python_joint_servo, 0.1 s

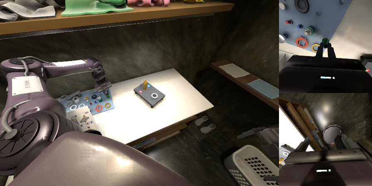R joints 156 67 -143 131 -83 23 -156, 356 -300 294, 0 0 -100, -87 -50 0, 110. L joints 96 76 -119 83 -67 4 -13, 426 515 85, 0 0 -100, 94 -35 0, 14. Torso joints 822. Base. Camera 123 38 688, 56 31 -77, 48 -88 0
right.servo_j([2.728, 1.163, -2.503, 2.288, -1.456, 0.397, -2.718])
right.gripper.move(0.110)
left.servo_j([1.670, 1.331, -2.078, 1.442, -1.164, 0.075, -0.234])
left.gripper.move(0.014)
torso.move(0.822)
base.move(0.000, 0.000, 0.000)

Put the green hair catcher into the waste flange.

right.servo_j([2.725, 1.161, -2.503, 2.285, -1.454, 0.397, -2.719])
left.servo_j([1.696, 1.298, -2.042, 1.481, -1.226, 0.064, -0.169])
left.gripper.move(0.000)
